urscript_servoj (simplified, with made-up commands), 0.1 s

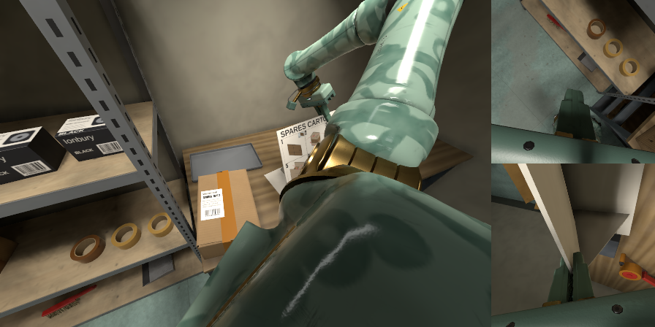R joints 11 125 -51 95 134 -103 -53, 113 -686 317, -62 -21 -76, 75 -44 -49, 3. L joints 113 56 -89 126 120 -108 105, 429 222 391, 43 0 -91, 0 -100 0, 0. Torso joints 444. Base. Head -58 45. Camera 78 -69 624, 37 -60 -71, -85 -53 0
right: servoj([0.1896, 2.1866, -0.8842, 1.6533, 2.3466, -1.8042, -0.9230])
right: rq_move(248)
left: servoj([1.9701, 0.9759, -1.5514, 2.2059, 2.1005, -1.8894, 1.8304])
left: rq_move(255)
set_torso([0.444])
set_base([0.000, 0.000, 0.0000])
set_head([-1.0115, 0.7857])

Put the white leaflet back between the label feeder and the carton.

right: servoj([0.1636, 2.1050, -0.8972, 1.6518, 2.2812, -1.7529, -0.8892])
right: rq_move(255)
left: servoj([1.9696, 0.9774, -1.5510, 2.2064, 2.1000, -1.8890, 1.8293])
set_head([-1.0091, 0.7857])
